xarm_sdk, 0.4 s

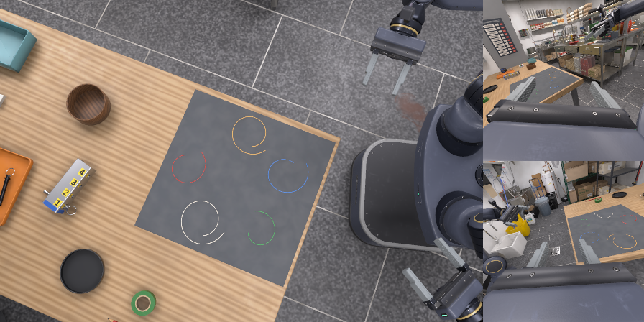R 448 -105 230, 26 92 -31, 93 -32 -16, 60. L 321 281 194, 67 -74 -7, -72 -63 -31, 110. Base. Camera 736 292 1108, 2 -20 -98, -99 -11 0
right.set_servo_cartesian([448.5, -104.9, 230.3, -152.2, -69.8, 44.7])
right.set_gripper_position(464)
left.set_servo_cartesian([320.8, 281.4, 194.3, -102.9, -71.7, -125.3])
left.set_gripper_position(850)
base.move(0.0, 0.0, 0.0)

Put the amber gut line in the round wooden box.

right.set_servo_cartesian([528.3, -60.9, 187.8, -161.9, -58.0, 43.6])
right.set_gripper_position(272)
left.set_servo_cartesian([320.7, 281.3, 194.4, -102.8, -71.6, -125.4])
